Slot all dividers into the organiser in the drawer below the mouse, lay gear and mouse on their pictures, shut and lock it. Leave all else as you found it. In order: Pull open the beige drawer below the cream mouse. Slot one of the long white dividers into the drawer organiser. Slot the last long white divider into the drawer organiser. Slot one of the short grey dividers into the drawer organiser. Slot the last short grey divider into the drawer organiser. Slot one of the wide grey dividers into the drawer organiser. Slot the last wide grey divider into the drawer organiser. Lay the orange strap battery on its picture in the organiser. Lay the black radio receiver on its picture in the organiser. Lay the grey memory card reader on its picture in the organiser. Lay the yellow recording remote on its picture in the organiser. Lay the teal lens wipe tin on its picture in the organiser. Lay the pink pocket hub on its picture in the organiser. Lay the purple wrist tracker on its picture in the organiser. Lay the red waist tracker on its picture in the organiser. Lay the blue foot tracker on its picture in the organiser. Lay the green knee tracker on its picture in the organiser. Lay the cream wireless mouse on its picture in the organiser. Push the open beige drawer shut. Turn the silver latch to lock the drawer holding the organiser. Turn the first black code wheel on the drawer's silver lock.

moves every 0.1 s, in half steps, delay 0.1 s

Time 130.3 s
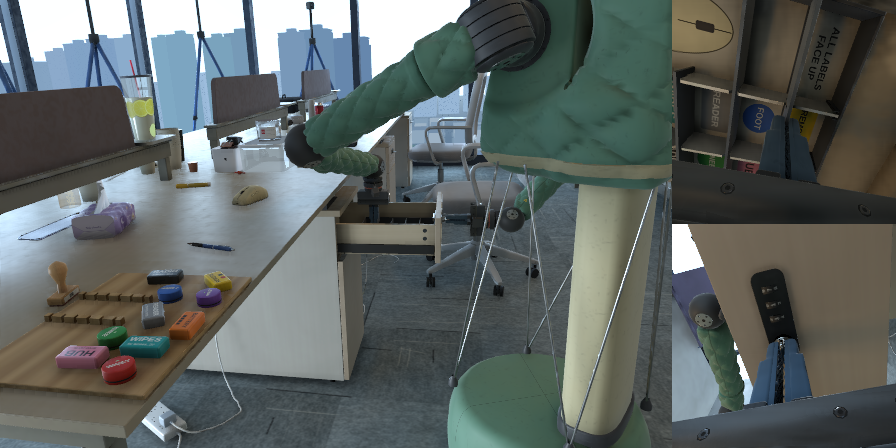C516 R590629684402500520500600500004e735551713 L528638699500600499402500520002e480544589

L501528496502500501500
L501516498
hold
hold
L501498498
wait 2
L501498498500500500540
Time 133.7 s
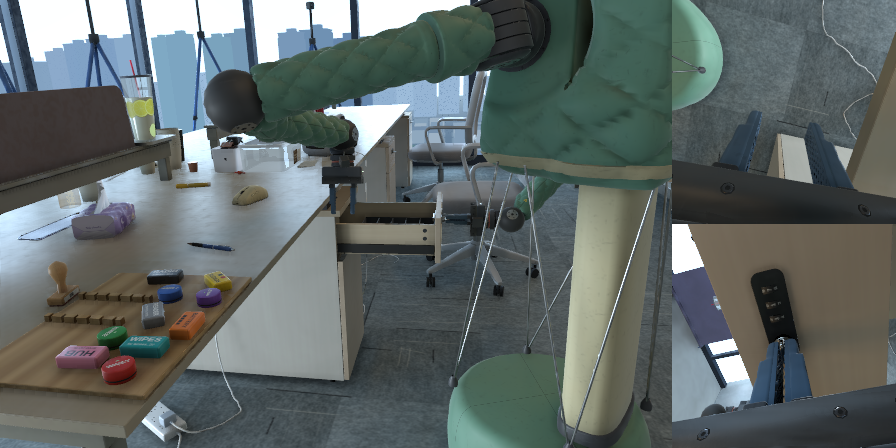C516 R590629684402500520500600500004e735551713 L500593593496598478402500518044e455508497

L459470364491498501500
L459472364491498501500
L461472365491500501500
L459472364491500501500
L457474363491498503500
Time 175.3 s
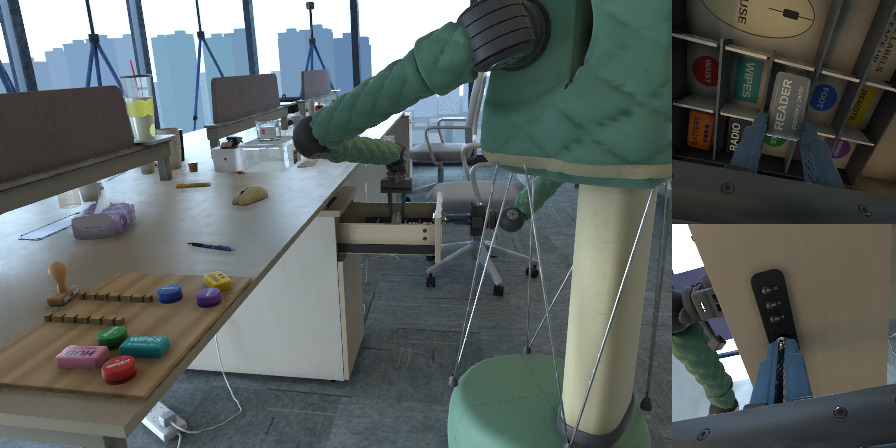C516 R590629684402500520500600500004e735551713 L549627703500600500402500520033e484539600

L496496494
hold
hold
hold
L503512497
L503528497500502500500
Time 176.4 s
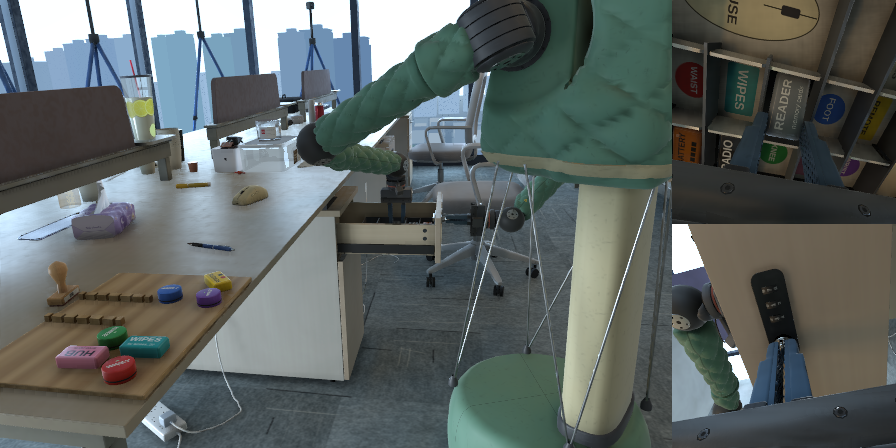C516 R590629684402500520500600500004e735551713 L549637703500600500402500521033e487545599

hold
hold
hold
L501498498501500498511
hold
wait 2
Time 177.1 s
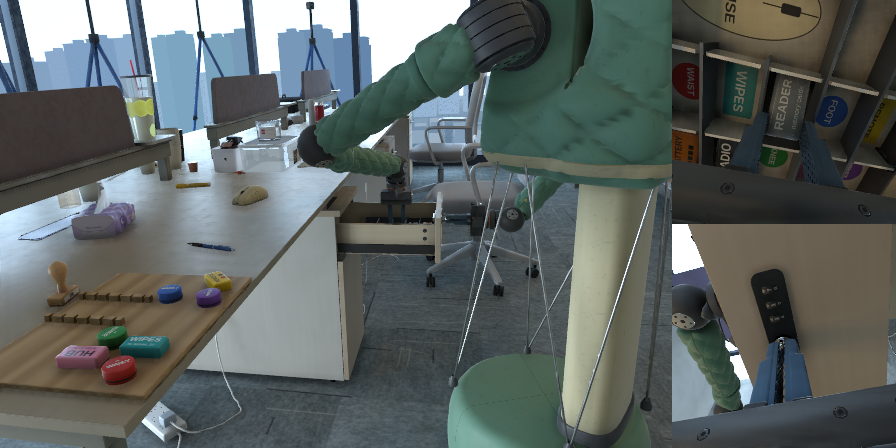C516 R590629684402500520500600500004e735551713 L549638703500600500402500521039e487545599

L499486497
L499464497e495482509
L492438480497496501500e478468497
L480418447495492503500e457460471
L467416411493490502500e441460442
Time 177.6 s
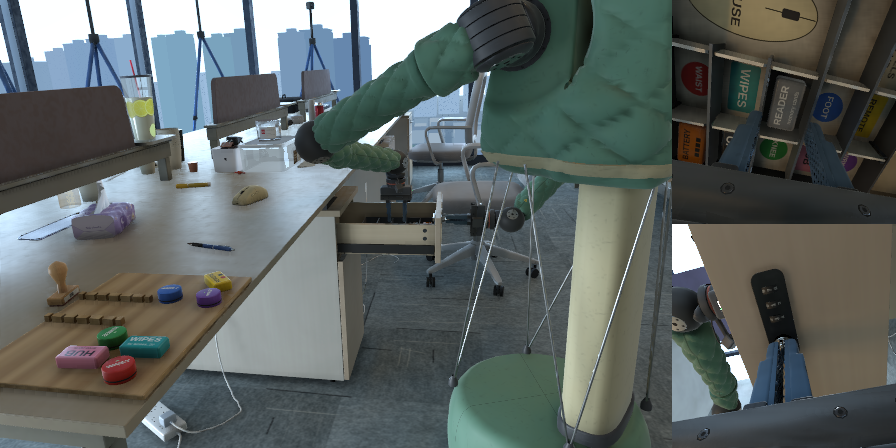C516 R590629684402500520500600500004e735551713 L548630700500600499402500519044e482539597

L457422389491490501500e434460421
L454434379491488501500e437466411
L450438372489486501500e439466404
L450444372490488499500e443464399
L450448373490488499500
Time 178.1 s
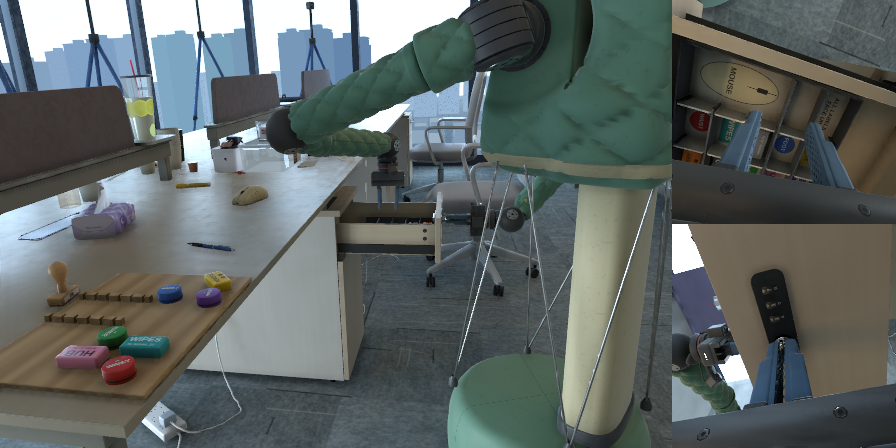C516 R590629684402500520500600500004e735551713 L537612671499600492400500509044e465529572

L450452373489488501500
L448452371491488501500
L447456368489488501500e464462380
L446458370490488499500e471460379
L443458367490488499500e476456370
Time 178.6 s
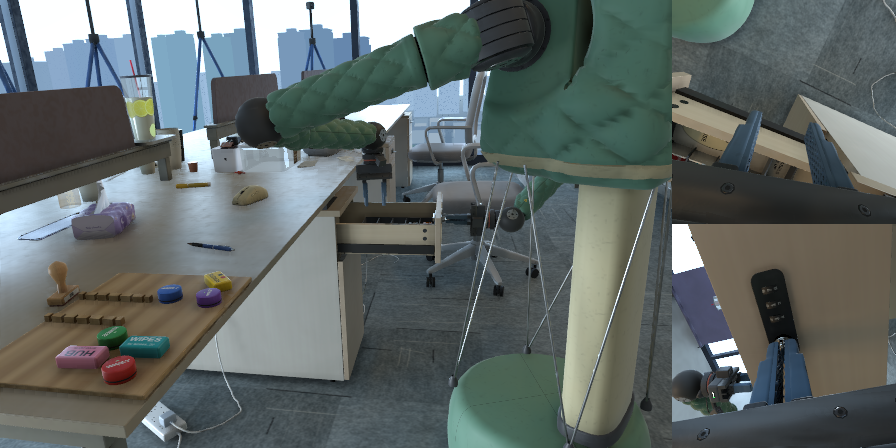C516 R590629684402500520500600500004e735551713 L524601639500599484400500499044e455520542

L444460365490488499500e485462362
L443462367489488501500e491458362
L443464369490488499500e501456363
L441464368490486499500
L441466366490486499500
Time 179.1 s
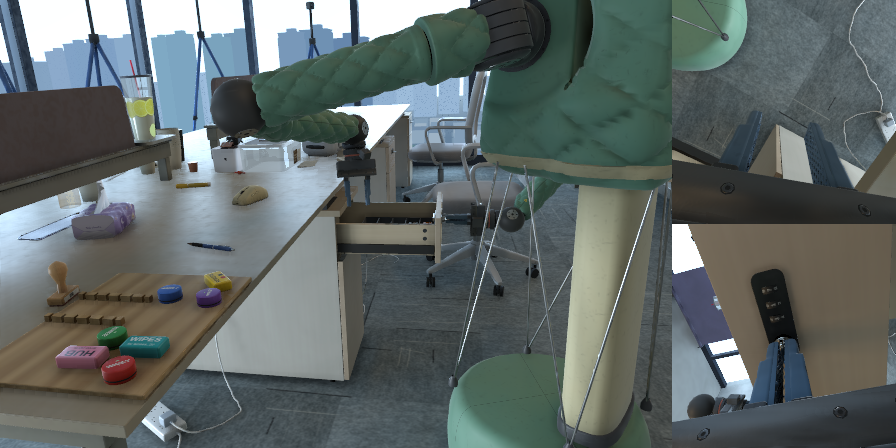C516 R590629684402500520500600500004e735551713 L509591606503597477401500488044e453508505

L443470367490488499500
L440470370490488499500e536454360
L441472373490488499500e544456367
L439472372490488499500e553460372
L439474372490488499500e560464377
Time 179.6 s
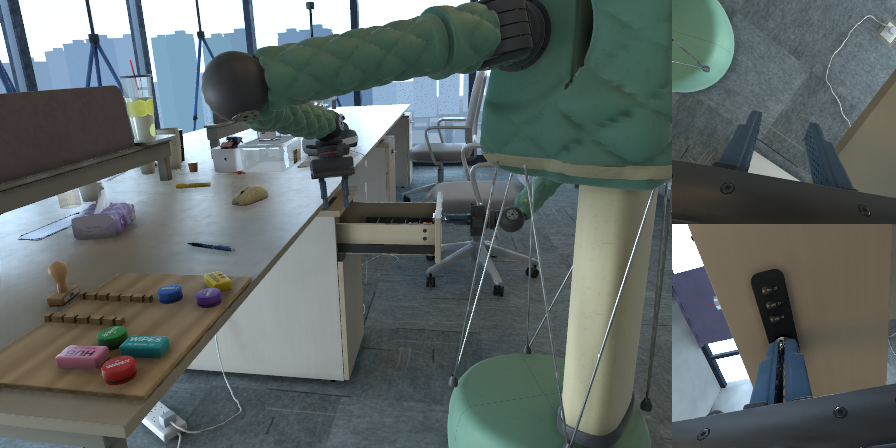C516 R590629684402500520500600500004e735551713 L494584573507595470403500477044e464497467

L438474370490488499500e567464381
L441476375492488497500e571464389
L437478373492488497500
L437480373491488497500
L435482373490488499500
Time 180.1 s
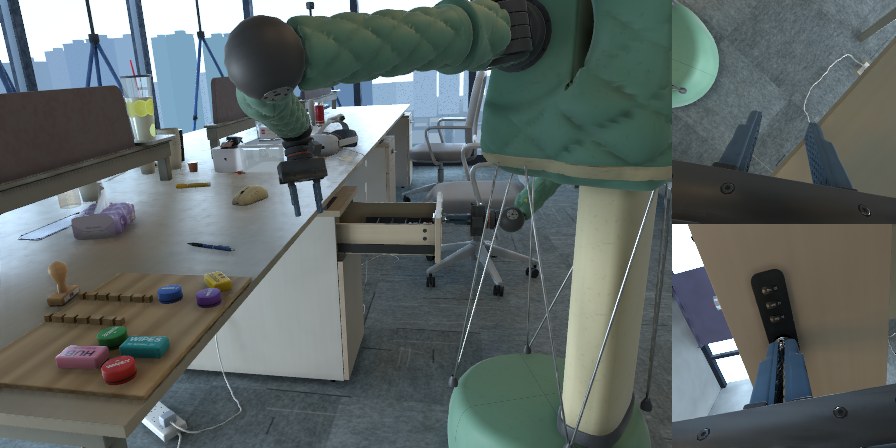C516 R590629684402500520500600500004e735551713 L478578540513593465406501466044e484489438

L433484374490488499500
L433486374491488497500
L433488378491488497500
L433492378491490497500
L429496377491490497500
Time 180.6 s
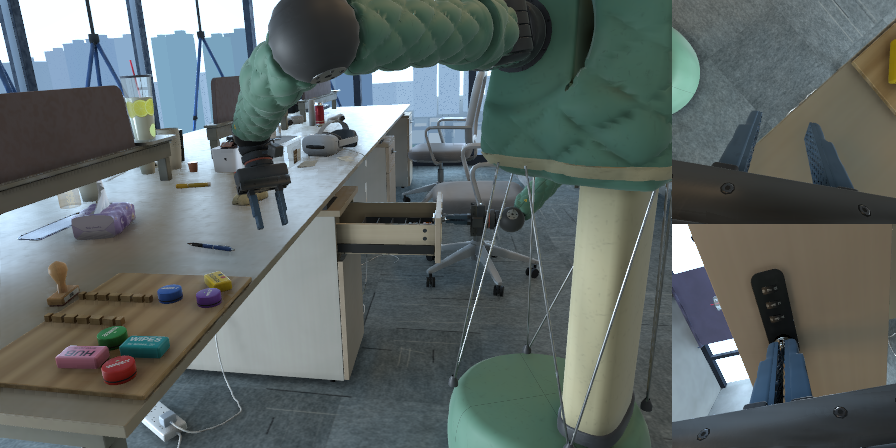C516 R590629684402500520500600500004e735551713 L462575511520589460410501457044e498484424

L427498378492488497500e529492476
L431502392492488497500e518500483
L437506405492490497500
L450510428494494498500
L468508456496496501500
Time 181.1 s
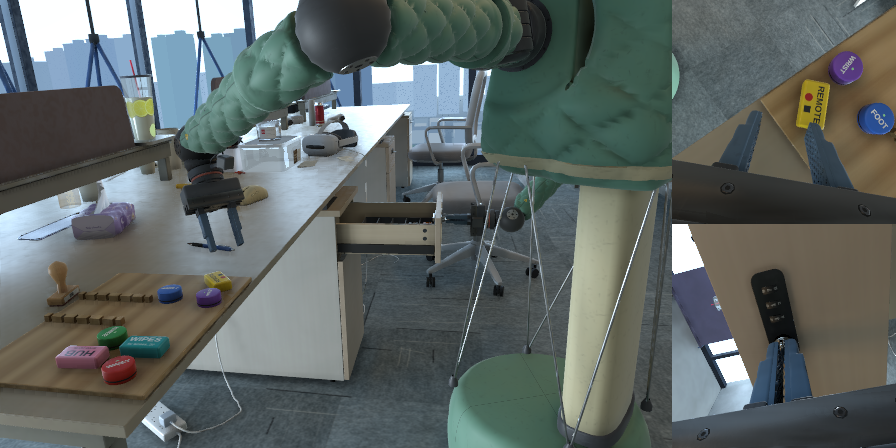C516 R590629684402500520500600500004e735551713 L443576481527586456415501448044e506482418

L482504477
L494500492
hold
hold
hold
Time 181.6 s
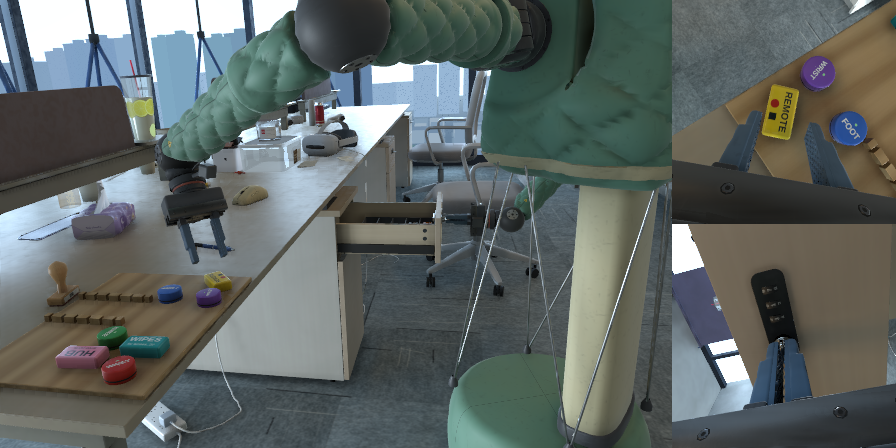C516 R590629684402500520500600500004e735551713 L439578474528585455416500446044e506482418

hold
hold
L505496504
hold
L503496503
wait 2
L503516499
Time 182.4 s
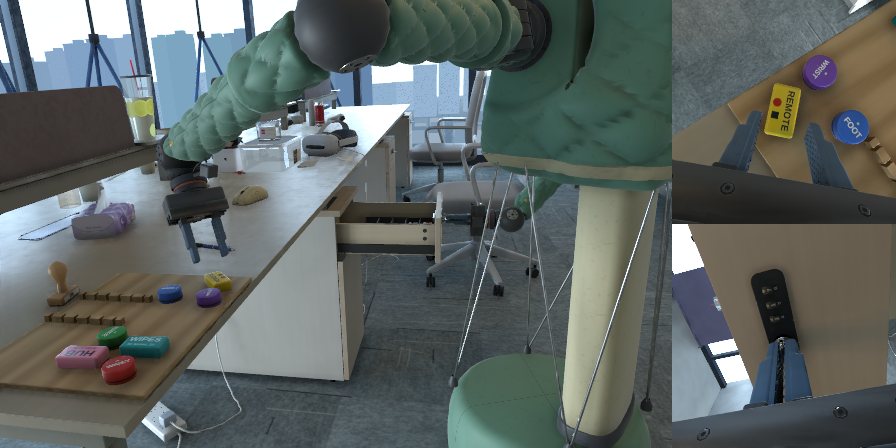C516 R590629684402500520500600500004e735551713 L439578475528585455416500446044e506482418

L504536499
L504542501
L502534501
L503518499
L503504499500500500500
